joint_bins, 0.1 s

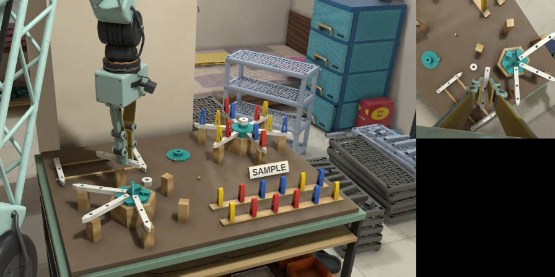R joints 33 28 118 0 33 103, 575 -350 898, 1 0 -100, -69 72 -1, 13. Torso joints 22. Base. Camera -568 -77 1538, 82 -36 -45, -39 -92 5

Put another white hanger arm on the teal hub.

129 125 133 126 125 161 1 128 128 128 128
